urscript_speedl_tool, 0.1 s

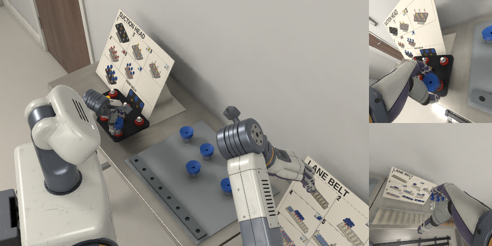R 180 926 737, 0 100 0, 96 0 28, 96, tips 15 -12 123, 21 106 124, 4 106 125, -13 107 122, -28 104 102. L -285 1343 1363, -1 100 -1, -22 -1 -98, 59, tips 15 -10 124, 24 -84 125, 6 -83 125, -9 -39 63, -21 -39 59. Base. Camera 1445, -2 70 71, 100 3 0

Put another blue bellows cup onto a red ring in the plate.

speedl(in_tool([0.000, 0.000, 0.000, 0.00, 0.00, 0.00]), a=5) # right
rq_move(0) # right
set_thumb([0.000, 0.000, 0.000]) # right
set_index([0.000, 0.000, 0.000]) # right
set_middle([0.000, 0.000, 0.000]) # right
set_ring([0.000, 0.000, 0.000]) # right
set_little([0.000, 0.000, 0.000]) # right
speedl(in_tool([-0.001, 0.000, -0.040, 0.00, 0.00, 0.00]), a=5) # left
rq_move(99) # left
set_thumb([0.000, 0.000, 0.000]) # left
set_index([0.000, 0.000, 0.000]) # left
set_middle([0.000, 0.000, 0.000]) # left
set_ring([0.000, 0.000, 0.010]) # left
set_little([0.000, 0.000, 0.000]) # left
set_base([0.000, 0.000, 0.00])
